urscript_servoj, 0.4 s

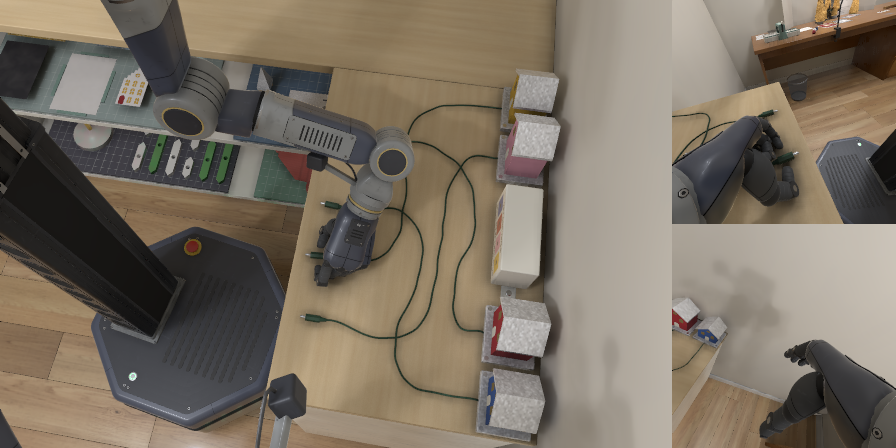R joints 43 50 -41 100 32 -98 14, 542 -271 332, 0 0 -100, 100 0 0, 96, tips 15 -12 123, 21 106 124, 4 106 125, -13 107 122, -28 104 102. L joints -19 15 28 62 32 -95 -79, 356 83 -3, -43 -10 -90, -22 98 0, 17, tips 18 -24 107, 17 -69 108, 6 -44 74, -10 -40 66, -21 -39 60. Torso joints 728. Base. Camera 521 -224 971, -15 36 -92, 94 33 -3
servoj([0.7439, 0.8750, -0.7164, 1.7512, 0.5586, -1.7050, 0.2527]) # right
rq_move(0) # right
set_thumb([0.015, -0.012, 0.123]) # right
set_index([0.021, 0.106, 0.124]) # right
set_middle([0.004, 0.106, 0.125]) # right
set_ring([-0.013, 0.107, 0.122]) # right
set_little([-0.028, 0.104, 0.102]) # right
servoj([-0.3321, 0.2693, 0.4972, 1.0740, 0.5617, -1.6612, -1.3753]) # left
rq_move(210) # left
set_thumb([0.018, -0.024, 0.107]) # left
set_index([0.017, -0.069, 0.108]) # left
set_middle([0.006, -0.044, 0.074]) # left
set_ring([-0.010, -0.040, 0.066]) # left
set_little([-0.021, -0.039, 0.060]) # left
set_torso([0.728])
set_base([0.000, 0.000, 0.0000])

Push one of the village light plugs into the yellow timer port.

servoj([-0.3313, 0.2689, 0.4979, 1.0728, 0.5624, -1.6606, -1.3777]) # left
rq_move(228) # left
set_thumb([0.017, -0.029, 0.107]) # left
set_index([0.017, -0.064, 0.108]) # left
set_base([0.000, 0.000, 0.0002])
